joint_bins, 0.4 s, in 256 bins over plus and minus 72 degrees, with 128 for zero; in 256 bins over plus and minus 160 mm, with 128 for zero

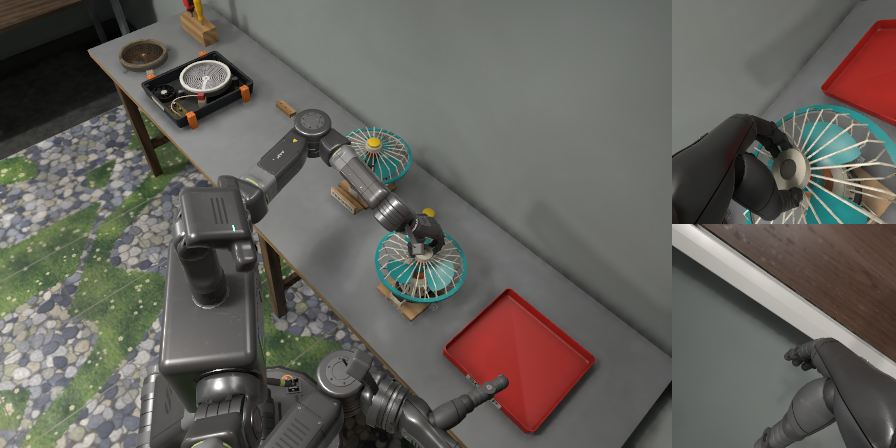R joints 13 132 27 131 -130 81 7, 396 -349 678, 99 3 12, 3 -100 2, 96, tips 15 -12 123, 21 106 124, 4 106 125, -13 107 122, -28 104 102. L joints 95 52 -97 115 53 -78 83, 493 221 201, 1 -1 -100, -97 -25 -1, 43, tips 14 -17 124, 25 -74 125, 5 -74 124, -10 -43 56, -22 -41 51. Torso joints 326. Base. Camera 155 -478 1298, 9 59 -80, 99 -13 1

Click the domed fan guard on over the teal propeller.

129 128 128 129 128 128 128 255 128 128 128 128 128 128 128 128 128 128 128 128 128 128 128 131 129 130 129 132 125 126 73 127 132 130 129 125 129 128 126 129 128 128 128 128 128 128 128 128 128 128
